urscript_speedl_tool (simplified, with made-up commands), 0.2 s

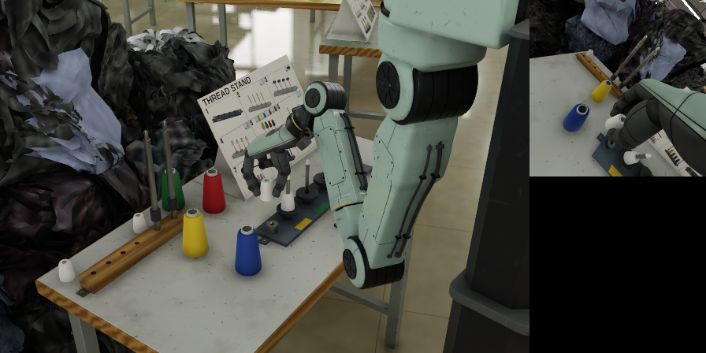R -5 753 1213, 0 100 -1, -93 0 37, 23, tips 19 33 149, 31 75 150, 8 77 149, -13 51 68. Camera 1695, -1 51 86, 100 1 0

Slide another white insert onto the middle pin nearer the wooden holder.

speedl(in_tool([-0.232, -0.021, -0.013, -0.02, -0.01, 0.63]), a=5)
rq_move(236)
set_thumb([0.000, 0.000, 0.000])
set_index([0.000, 0.000, 0.000])
set_middle([0.000, 0.000, 0.000])
set_ring([0.000, 0.000, 0.000])
